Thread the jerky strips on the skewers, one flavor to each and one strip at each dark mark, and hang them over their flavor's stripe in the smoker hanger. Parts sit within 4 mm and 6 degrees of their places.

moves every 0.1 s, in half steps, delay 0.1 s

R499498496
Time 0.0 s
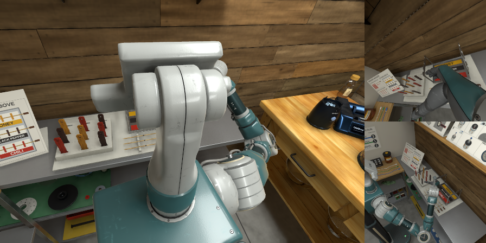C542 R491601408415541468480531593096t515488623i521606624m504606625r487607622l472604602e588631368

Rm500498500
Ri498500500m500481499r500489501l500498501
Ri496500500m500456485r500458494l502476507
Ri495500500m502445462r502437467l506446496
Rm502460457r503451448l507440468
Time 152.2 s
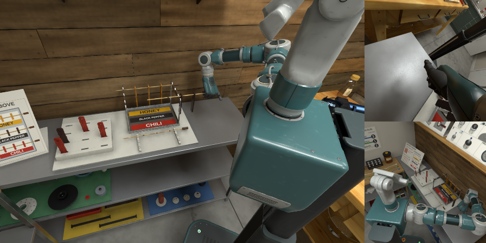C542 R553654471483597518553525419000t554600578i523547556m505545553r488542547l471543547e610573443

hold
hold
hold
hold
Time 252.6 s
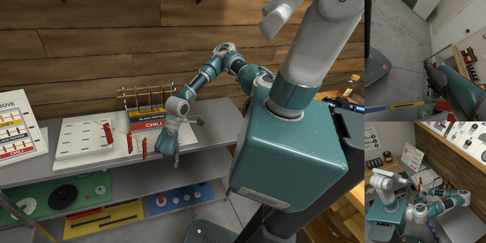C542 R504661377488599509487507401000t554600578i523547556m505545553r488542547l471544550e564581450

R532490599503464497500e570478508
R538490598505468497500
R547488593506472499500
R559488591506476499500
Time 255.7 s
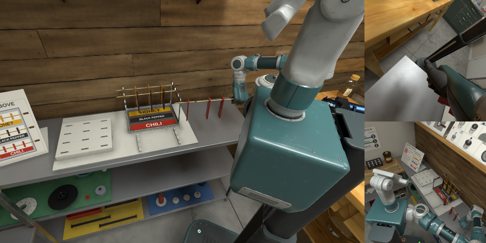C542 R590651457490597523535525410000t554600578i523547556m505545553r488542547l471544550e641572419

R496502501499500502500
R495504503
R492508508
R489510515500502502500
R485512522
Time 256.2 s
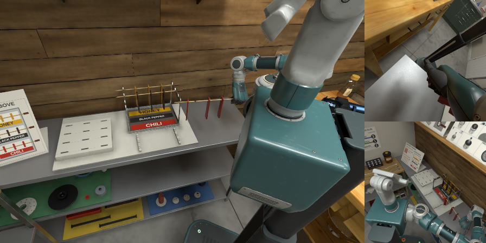C542 R590652458489597523534525409000t554600578i523547556m505545553r488542547l471544550e640572420

R485510530499502502500
R483506539499500502500
R482502545
R477500541500498502500
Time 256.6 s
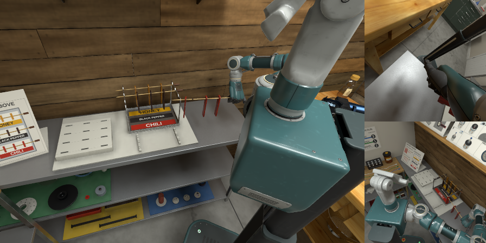C542 R587654465488597522533525409000t554600578i523547556m505545553r488542547l471544550e636573425

R473498531
R468498520502494500500
R464498515502492500500
R463498515500488500500
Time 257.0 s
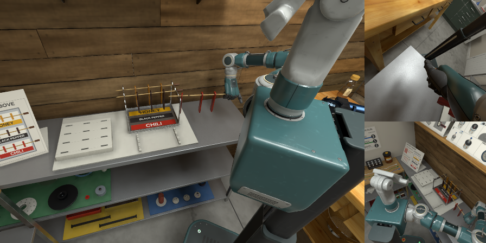C542 R582654472488597522535525410000t554600578i523547556m505545553r488542547l471544550e630574431

R463498517500488502500
R465498517500488502500
R468498512500490500500
R476498504
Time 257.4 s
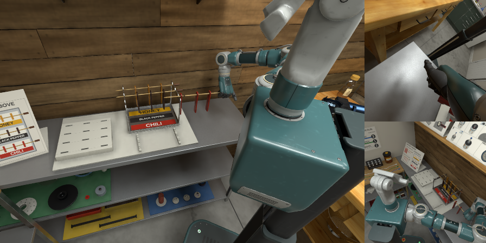C542 R574655476486597521542525413000t554600578i523547556m505545553r488542547l471544550e624574436

R485498497
R493498496
R497498495
hold
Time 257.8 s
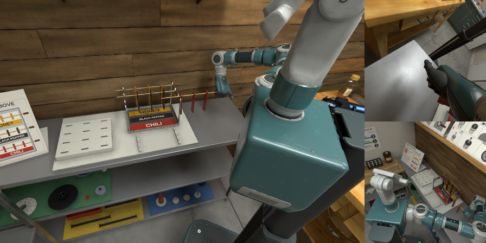C542 R570654477486597521544525414000t554600578i523547556m505545553r488542547l471544550e621574438

hold
hold
hold
hold
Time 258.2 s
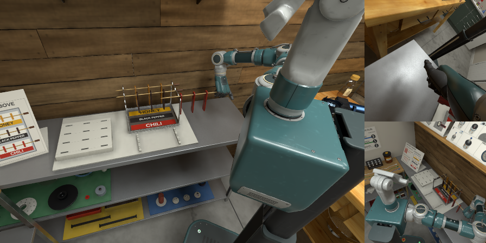C542 R570654477486597521544525414000t554600578i523547556m505545553r488542547l471544550e621574438

hold
R501498496
hold
R501498498
hold
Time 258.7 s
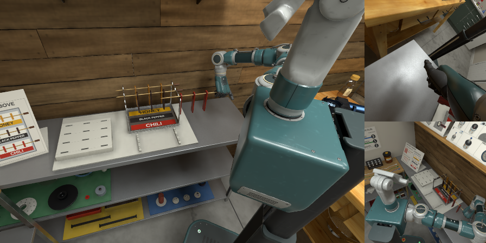C542 R570654476486597521544525414000t554600578i523547556m505545553r488542547l471544550e621574437

hold
hold
R501498496
R503498495
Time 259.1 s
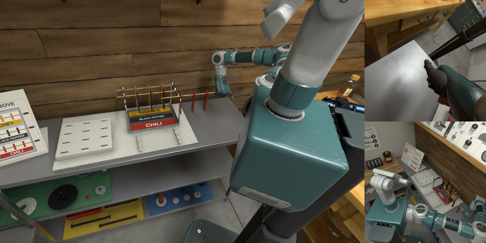C542 R571654476486597521544525414000t554600578i523547556m505545553r488542547l471544550e621574437

R505498495
R507498494
R508498492e505506495
R511498485e512506491
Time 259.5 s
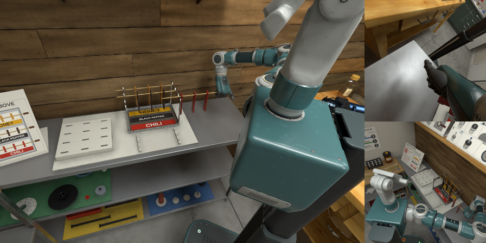C542 R571654476486597521544525414000t554600578i523547556m505545553r488542547l471544550e622574437

R513496476e518502489
R515494468e523498486
R513494462e525498484
R505494462e519500485
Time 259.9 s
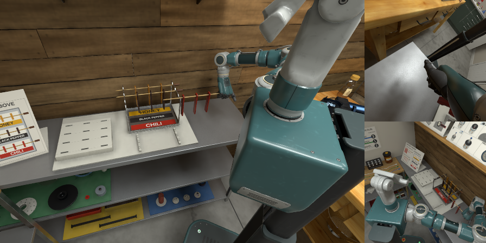C542 R574654472486597521544525414000t554600578i523547556m505545553r488542547l471544550e625575434

R492494465500500502500e508500492
R473494472e496502501
R457496475500500502500
R448496480502500501500
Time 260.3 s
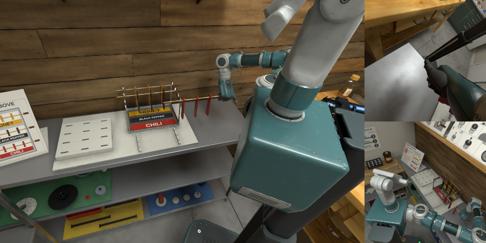C542 R572653465485596522544526414000t554600578i523547556m505545553r488542547l471544550e628575432

R446496480502500501500
R446494480
R446494480503500503500
R446494480
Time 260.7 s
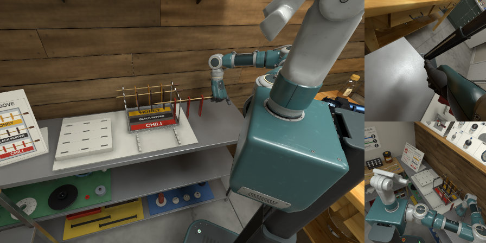C542 R562652462485596523544527414000t554600578i523547556m505545553r488542547l471544550e623575436

R446494480503500503500
R446496480
R446496480503500503500
R446494480
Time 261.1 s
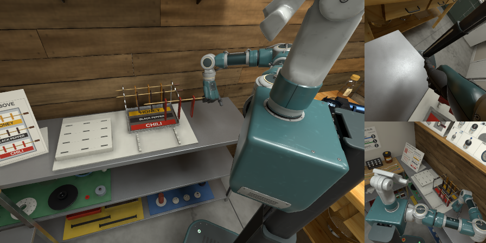C542 R550652458483595525543530415000t554600578i523547556m505545553r488542547l471544550e616575440

R448494480503500503500
R448494480
R448496482502500501500
R450494487503500503500
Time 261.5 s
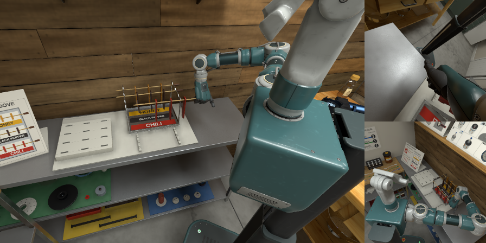C542 R539651455482595527543532415000t554600578i523547556m505545553r488542547l471544550e609575444

R456496496
R465496510
R475496523
R482496535
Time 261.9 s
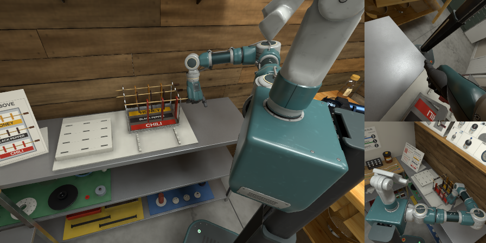C542 R530651455481594528542533416000t554600578i523547556m505545553r488542547l471544550e601576447

R485496541
R486498543
R487498540502500501500
R490498533
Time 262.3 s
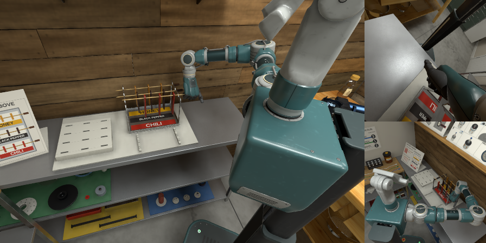C542 R526650463481594528542533416000t554600578i523547556m505545553r488542547l471544550e596576448

R494496526
R496496517
R498498509
hold
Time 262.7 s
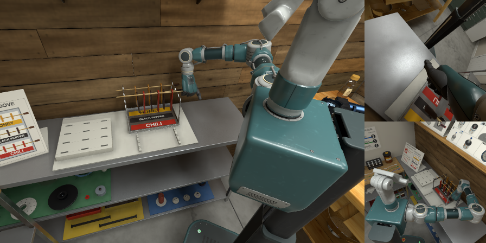C542 R524650470481594528542534416000t554600578i523547556m505545553r488542547l471544550e593576449

hold
R501498498500500500500
hold
hold
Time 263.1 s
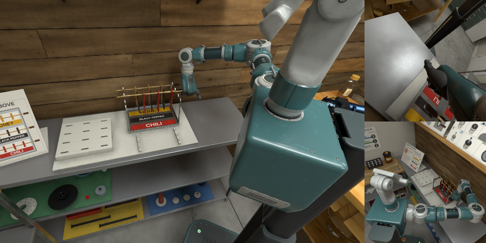C542 R524650470481594529542534416000t554600578i523547556m505545553r488542547l471544550e592576449

R501500498
R501504498500500500500
R503508497500500498500
R503512497501500498500
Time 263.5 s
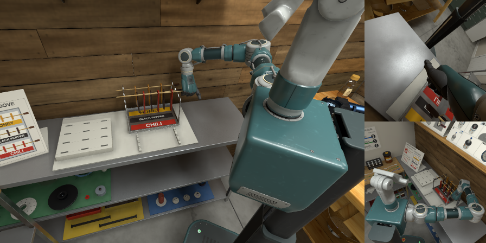C542 R524651470482594528543534416000t554600578i523547556m505545553r488542547l471544550e592576449

R501514498501500498500
R501512498501500498500e489498505
R502510500e488498503
R502506500501500498500e492498502
